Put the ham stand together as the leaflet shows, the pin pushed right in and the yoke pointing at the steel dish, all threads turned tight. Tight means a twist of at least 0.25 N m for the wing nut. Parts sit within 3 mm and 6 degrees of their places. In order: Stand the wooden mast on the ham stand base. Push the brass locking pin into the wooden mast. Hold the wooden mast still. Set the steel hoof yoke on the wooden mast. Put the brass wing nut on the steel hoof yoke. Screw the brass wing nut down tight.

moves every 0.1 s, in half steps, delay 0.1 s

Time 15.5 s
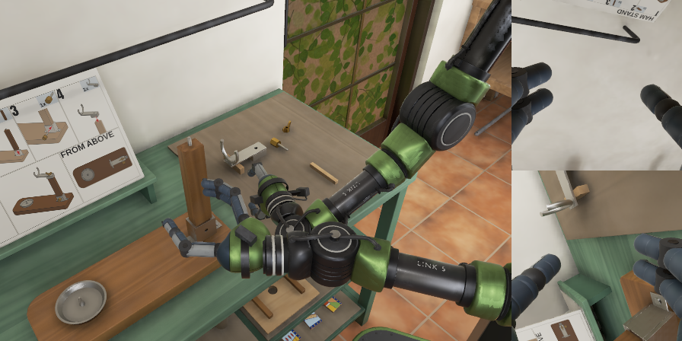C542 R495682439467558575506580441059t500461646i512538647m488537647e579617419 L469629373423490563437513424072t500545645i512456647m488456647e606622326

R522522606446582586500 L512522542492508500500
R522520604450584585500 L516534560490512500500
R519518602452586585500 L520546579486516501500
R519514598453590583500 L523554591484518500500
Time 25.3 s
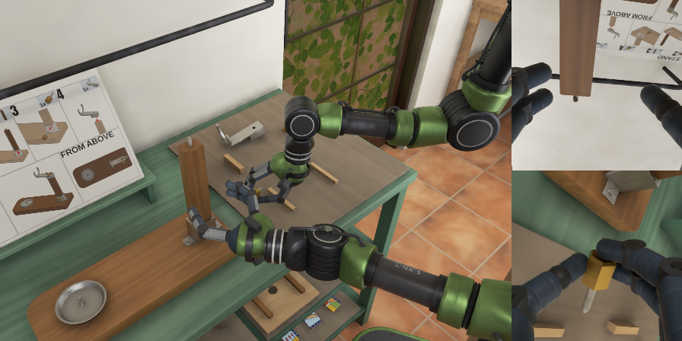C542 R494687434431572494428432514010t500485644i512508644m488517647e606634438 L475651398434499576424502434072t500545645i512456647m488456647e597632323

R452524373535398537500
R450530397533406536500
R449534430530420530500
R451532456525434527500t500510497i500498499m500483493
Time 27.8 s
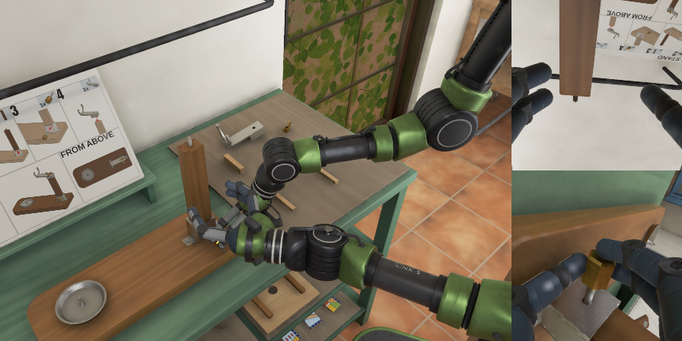C542 R475695410434556451480423439010t500485645i512508644m488517647e592631435 L475651398434499576424502435072t500545645i512456647m488456647e597632323

R492498512
R492498512
R494498512
R494498512
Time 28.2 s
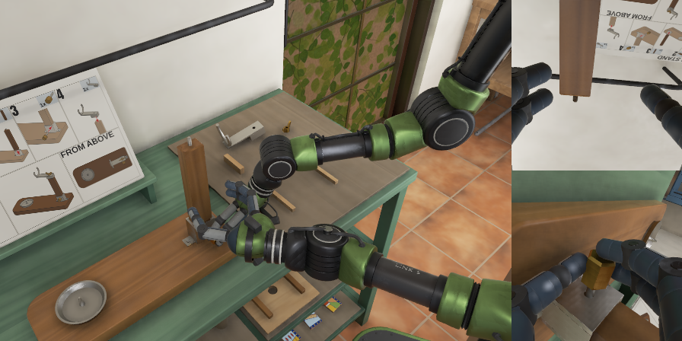C542 R473695412434556451480423439010t500485645i512508644m488517647e591631436 L475651398434500576424502435072t500545645i512456647m488456647e597632323

R494498512
R494498512
R492498512
R492498512
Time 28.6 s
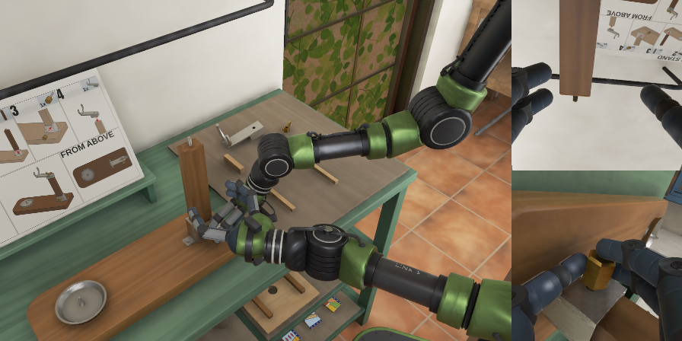C542 R472695414434556451480423439010t500485645i512508644m488517647e589630436 L475651398434499576424502435072t500545645i512456647m488456647e597632323

R492498512502502502500
R496498509
hold
R503498503500500500500
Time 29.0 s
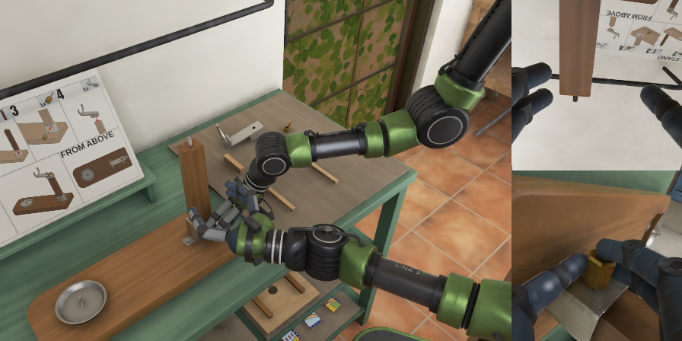C542 R470695415433557452480424438010t500485645i512508644m488517647e588630436 L475651398434500576424502435072t500545645i512456647m488456647e597632323

hold
hold
R502498502
Rt500505498i500499500m500490496
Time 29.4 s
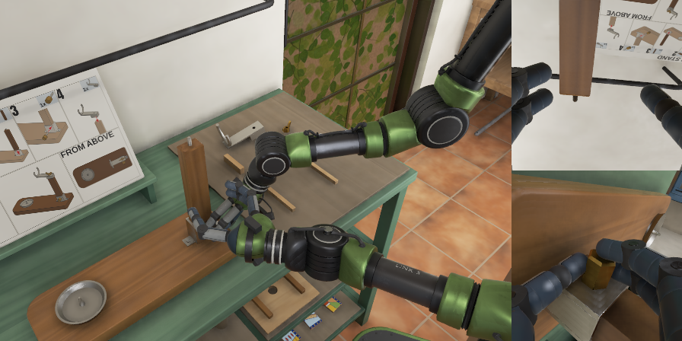C542 R470695415433557451480424438010t500485645i512508644m488517647e588630436 L475651398434499576424502434072t500545645i512456647m488456647e597632323

R505498503t500499500i500499500m500499500
R505496503t500498500i500501500m500501500
R505496505t500498500i500503500m500503500
R510492506t500497500i500504500m500503500
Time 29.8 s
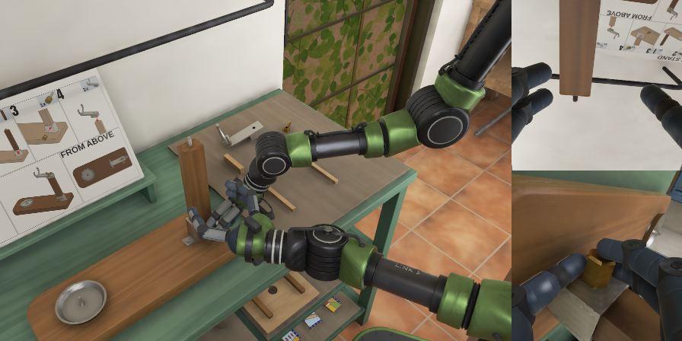C542 R470695416433557451480424438014t500483645i512509645m488518647e588630436 L475651398434499576424502435072t500545645i512456647m488456647e597632323

R516486509t500496500i500504500m500504500
R525480513t500497500i500504500m500502500
R534474515t500499500
R540474513i500505501
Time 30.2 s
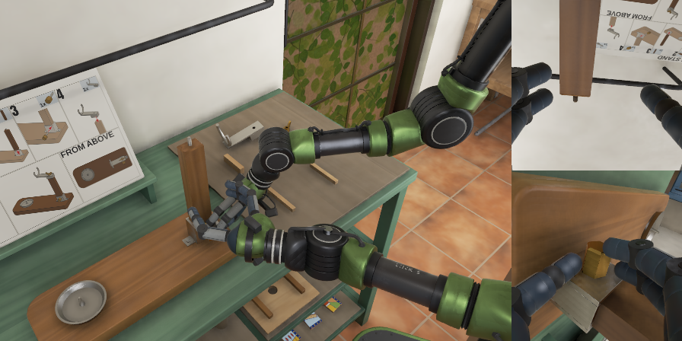C542 R473693417433557452480424438021t500479645i512514645m488522647e591631437 L475651398435499576424502435072t500545645i512456647m488456647e597632323

R539474509t500499500i500505501
R532482505i500505502
Ri500504501
Rt500499501
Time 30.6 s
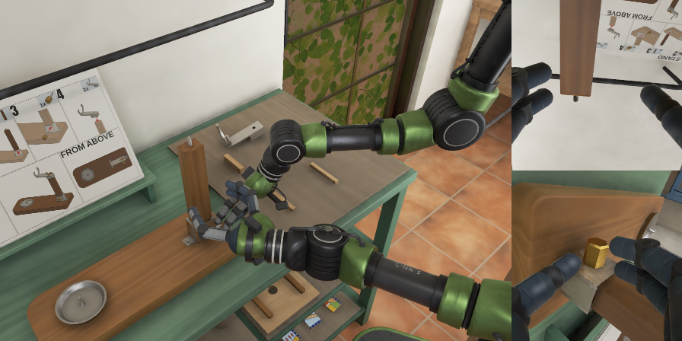C542 R478689419433557452480424438025t500478645i512519646m488522647e597632437 L475651398435499576424502435072t500545645i512456647m488456647e597632323

hold
R502498500
hold
R504496499t500496500i500504501m500504500 L502498502
R513492501t500488500i500513501m500512500 L500500510
R523486503t500484499i500517500m500516499 L500502525498502500500
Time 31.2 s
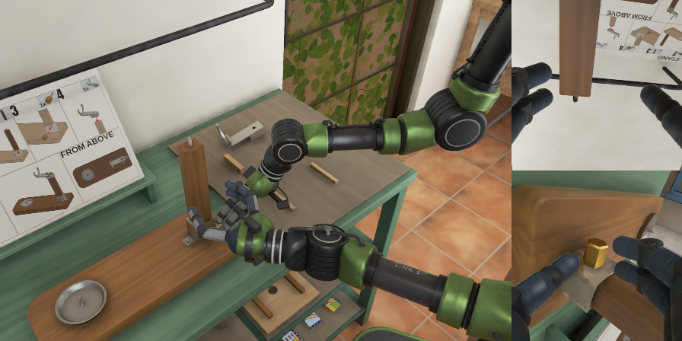C542 R479689419433557451480424438028t500477646i512522646m488522647e598633437 L475651398434500576424502435072t500545645i512456647m488456647e597632323

R536480514504496499500t500487500 L496504544
R544476531507492496500m500507500 L492506563498504502500
R543474562517482492500m500503500 L479506579498504502500
R537478590524476488500 L464504586
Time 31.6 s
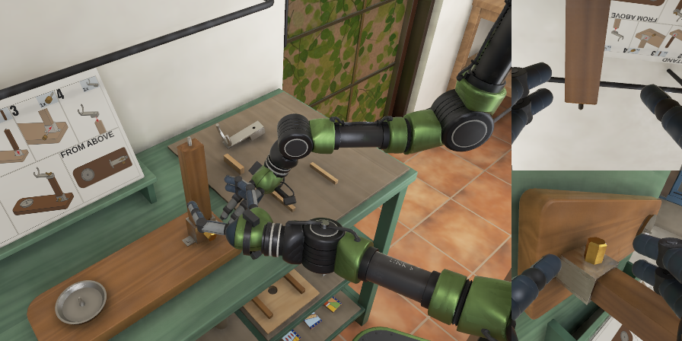C542 R483686421435558451481425437059t500461646i512538647m488537646e603633438 L474652403435500576424501435072t500545645i512456647m488456647e593633324

R525482619534468486500 L455502582498502500500
R515486638539466483500 L455500570
R509488648543464482500 L463500552
R506492652543464480500 L475498534
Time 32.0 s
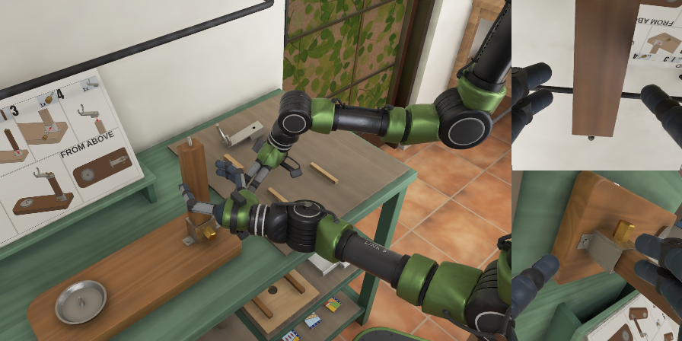C542 R488684437446570452487437423061t500460646i512539646m488538647e602633440 L467652416436500577423500436072t500545645i512456647m488456647e582634331

R504492653543464480500 L488498517
R502494653542464478500 L495498507
R500494652544464478500
R498496652544464476500
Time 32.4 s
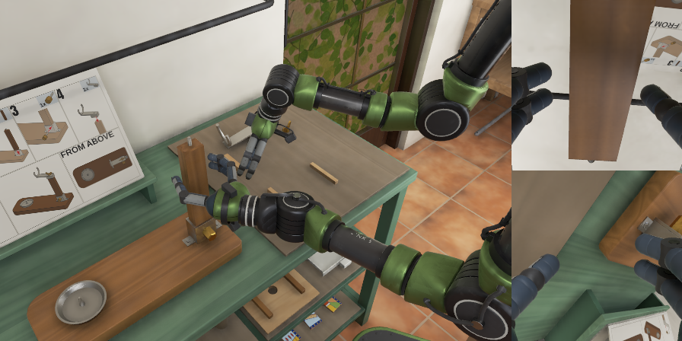C542 R489683462464584461498457410061t500460646i512539646m488538647e592631445 L464653421436500577423500436072t500545645i512456647m488456647e578634335

R498496652542462476500
R498496652542462476500
R500496652539462475500
R500498650539462475500
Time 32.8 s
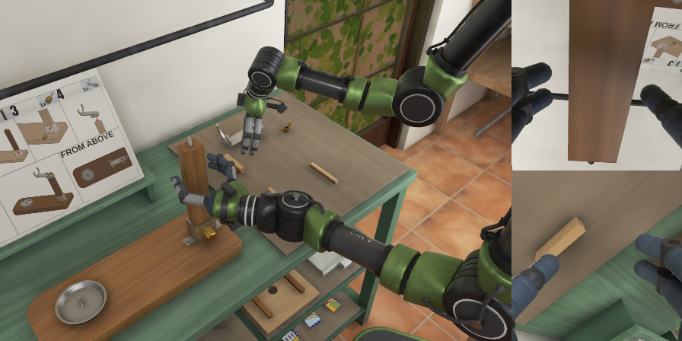C542 R489683487482595475514478403061t500460646i512539646m488538647e582627452 L464653421436500577423500436072t500545645i512456647m488456647e578634335

R501500639537464475500
R502504627533466476500
R501506604526470480500
R501508586521476483500
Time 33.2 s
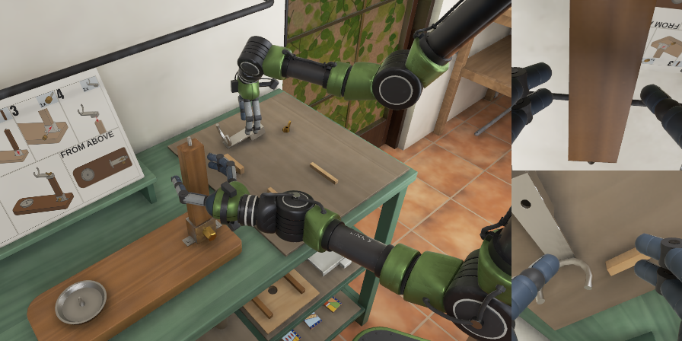C542 R489684510499600493532494405061t500460646i512539646m488538647e573621459 L464653421436500577423500436072t500545645i512456647m488456647e578634335

R502508561516482488500
R504506542510488491500
R503504522
R502500510
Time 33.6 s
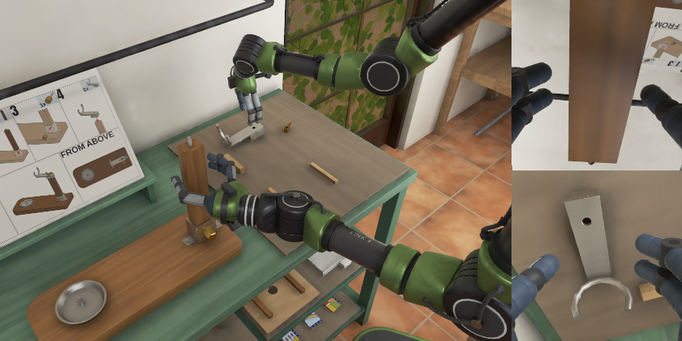C542 R489685523508600503542499409061t500460646i512539646m488538647e568616464 L464653421436500577423500436072t500545645i512456647m488456647e578634335

R502500502502498500500
hold
hold
hold
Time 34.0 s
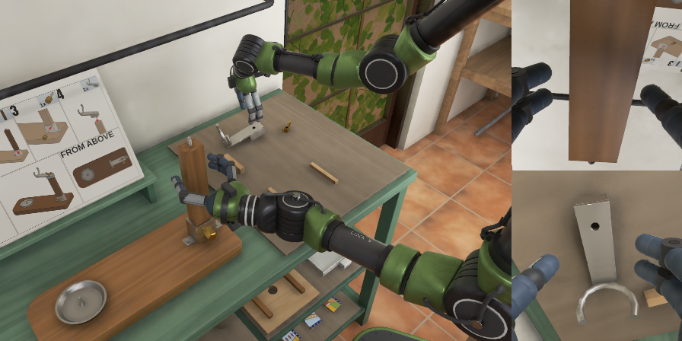C542 R489686524509599504544500410061t500460646i512539646m488538647e567616465 L464653421436500577423500436072t500545645i512456647m488456647e578634335

R502512500500496500500 Lt500492500i500508500m500508500
R504530501500492500500 Lt500488500i500512500m500512500
R507554503500492500500 Lt500488500i500512500m500512500
R509572502500492502500 Lt500488500i500512500m500512500
